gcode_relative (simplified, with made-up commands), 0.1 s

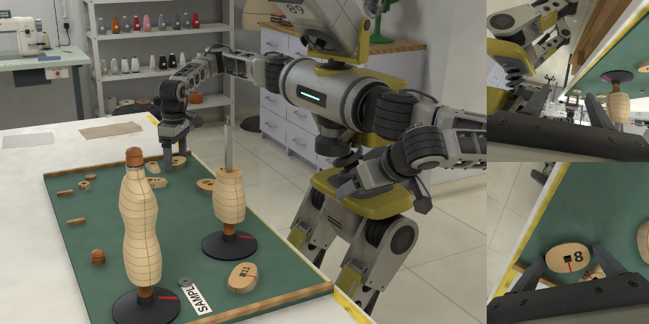R 324 -348 23, 0 0 -100, 72 69 0, 88. L 200 282 159, 0 -74 -67, 100 0 0, 65. Base. Camera 874 1023 613, -46 -81 -38, -87 49 0

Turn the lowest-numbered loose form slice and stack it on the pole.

T1 G91 G1 X0.0 Y0.0 Z0.0 A0.0 B0.0 C0.0 S48.2
